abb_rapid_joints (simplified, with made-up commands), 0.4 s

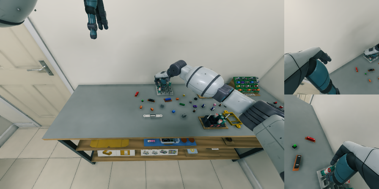R joints 80 39 -62 84 62 -57 -5, 857 -166 92, 8 -9 -99, 74 67 0, 16, tips 21 33 154, 23 84 155, 9 55 93. L joints 111 42 -50 113 69 -111 57, 655 159 553, 0 0 -100, -100 0 0, 119, tips 21 14 152, 30 -130 154, 6 -130 154. Torso joints 495. Base. Camera 188 -1 646, 72 -1 -70, -2 -100 0
T_ROB_R: MoveAbsJ [80.4,39.0,-62.4,83.8,62.3,-56.6,-5.2], v10, fine, tool0;
T_ROB_R: g_MoveTo 15.9;
T_ROB_R: Set_thumb [21.1,33.0,153.6];
T_ROB_R: Set_index [22.6,83.9,154.8];
T_ROB_R: Set_middle [8.8,54.7,92.9];
T_ROB_L: MoveAbsJ [110.8,42.2,-50.0,113.1,69.1,-111.3,57.3], v10, fine, tool0;
T_ROB_L: g_MoveTo 119.0;
T_ROB_L: Set_thumb [21.5,13.6,151.9];
T_ROB_L: Set_index [29.9,-129.6,153.6];
T_ROB_L: Set_middle [5.8,-130.1,154.5];
Set_torso [495.3];
Set_base [0.0,0.0,0.0];

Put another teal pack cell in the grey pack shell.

T_ROB_R: MoveAbsJ [79.4,38.7,-62.5,83.0,61.8,-55.4,-5.7], v40, fine, tool0;
T_ROB_R: g_MoveTo 2.5;
T_ROB_R: Set_thumb [21.2,43.0,153.6];
T_ROB_R: Set_index [24.1,73.8,155.0];
T_ROB_R: Set_middle [8.8,54.5,92.3];
